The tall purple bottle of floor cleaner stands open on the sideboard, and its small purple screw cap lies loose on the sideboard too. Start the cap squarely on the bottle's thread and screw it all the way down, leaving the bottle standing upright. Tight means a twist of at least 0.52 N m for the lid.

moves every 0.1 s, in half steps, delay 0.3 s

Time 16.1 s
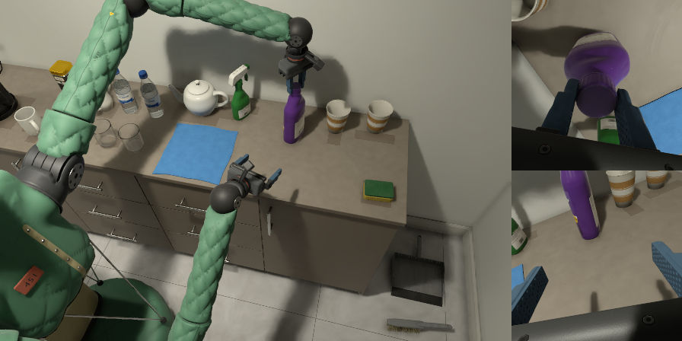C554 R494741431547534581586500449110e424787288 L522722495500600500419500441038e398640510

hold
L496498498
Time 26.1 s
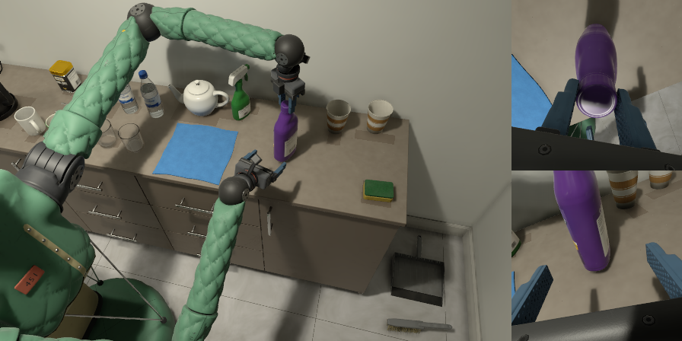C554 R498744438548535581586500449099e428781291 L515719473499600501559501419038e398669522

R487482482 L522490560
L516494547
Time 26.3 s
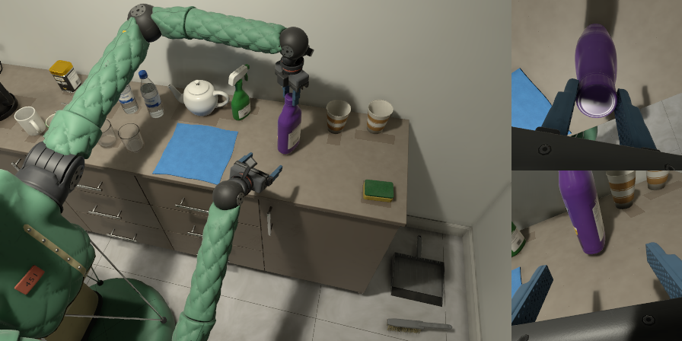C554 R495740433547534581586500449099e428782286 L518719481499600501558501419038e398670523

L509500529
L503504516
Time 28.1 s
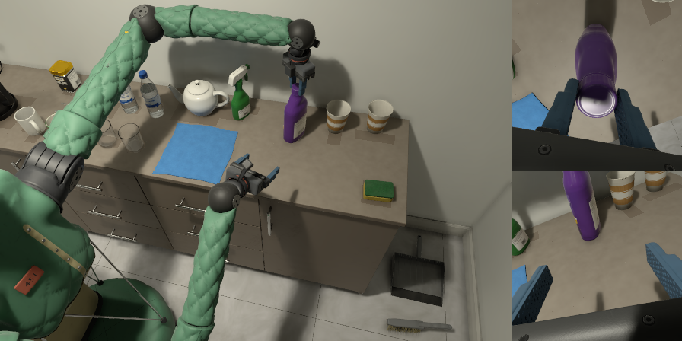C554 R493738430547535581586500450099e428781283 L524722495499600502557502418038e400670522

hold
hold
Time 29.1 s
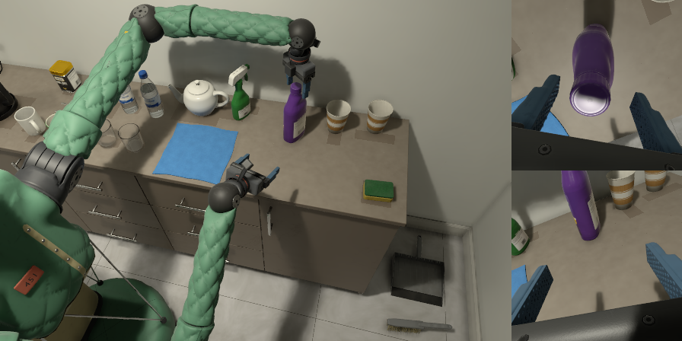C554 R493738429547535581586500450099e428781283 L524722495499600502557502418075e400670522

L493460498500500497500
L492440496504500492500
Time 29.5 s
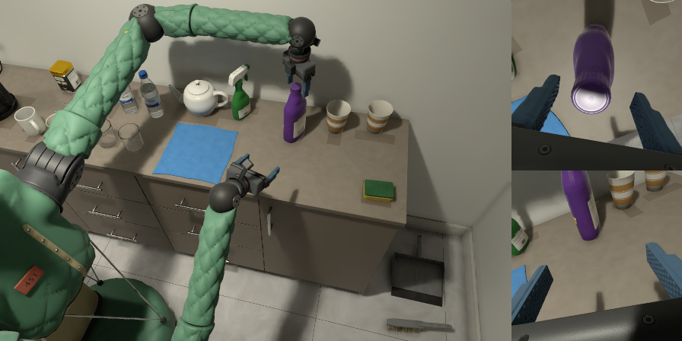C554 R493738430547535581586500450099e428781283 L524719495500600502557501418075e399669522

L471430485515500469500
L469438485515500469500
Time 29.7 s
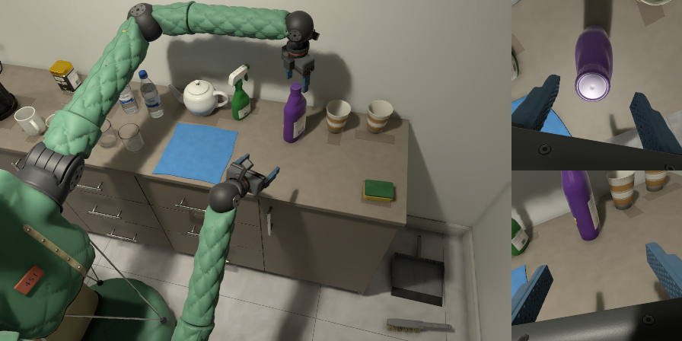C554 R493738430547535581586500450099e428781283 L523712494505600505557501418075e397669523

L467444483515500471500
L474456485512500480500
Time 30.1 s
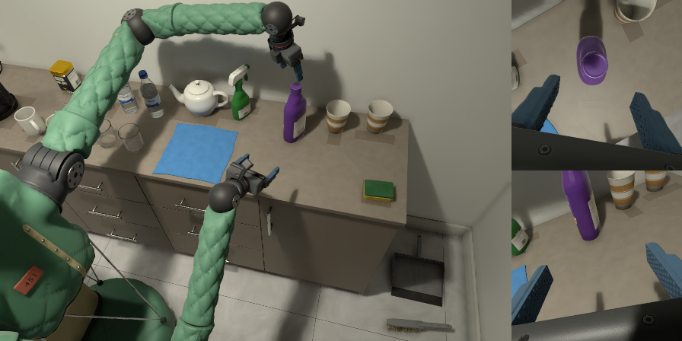C554 R493737430547535581586500450099e428781283 L518700492525596514557497418075e390676527

hold
hold
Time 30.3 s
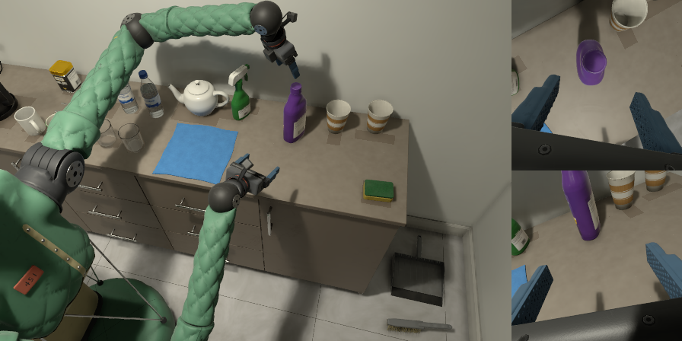C554 R493737430547535581586500450099e428781283 L515696490532593518557496418075e388683530

L496496498
hold
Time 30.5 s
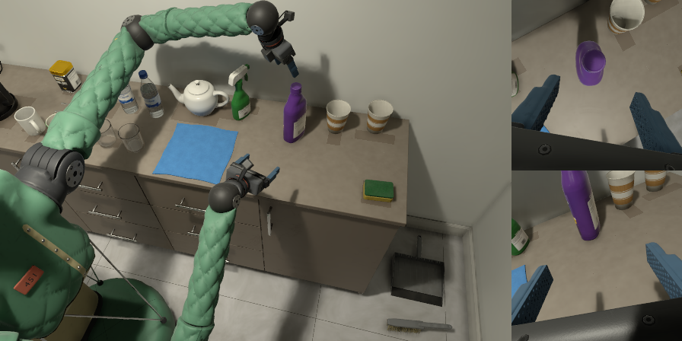C554 R493738430547535581586500450099e428781283 L515695490533593518557496418075e387683530

hold
hold
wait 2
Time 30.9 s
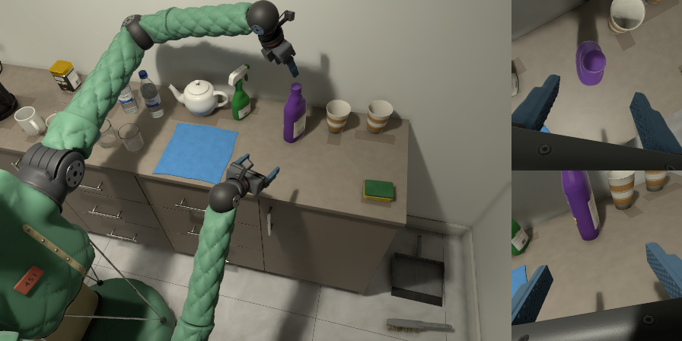C554 R493738430547535581586500450099e428781283 L515695490533593518557496418075e387683530

L496496498
L496496498502500499500
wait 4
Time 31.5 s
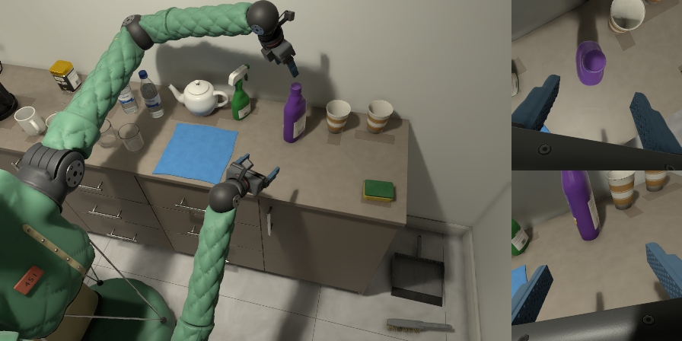C554 R493738430547535581586500450099e428781283 L515695490533593518557496418075e387683530

hold
hold
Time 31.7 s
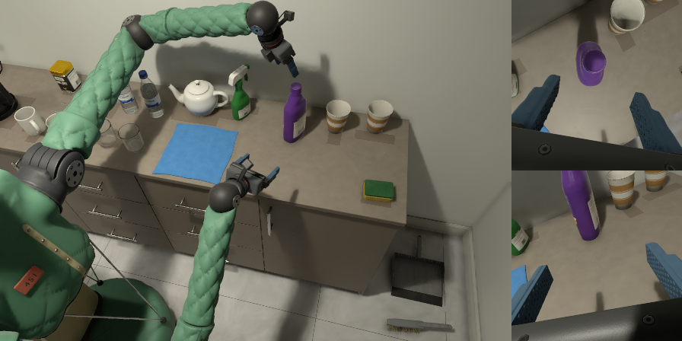C554 R493737430547535581586500450099e428781283 L515695490533593519557496418075e387683530

hold
hold
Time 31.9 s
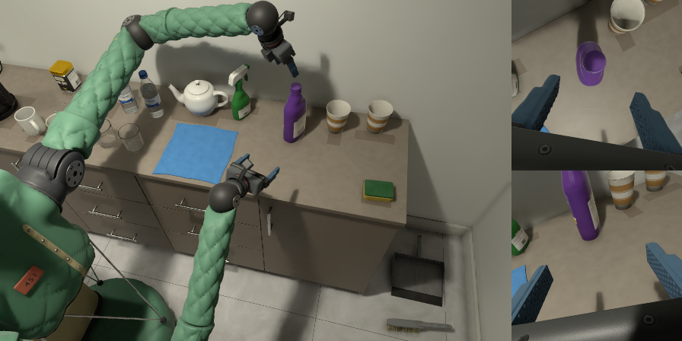C554 R493738430547535581586500450099e428781283 L515695490533593519557496418075e387683530

done
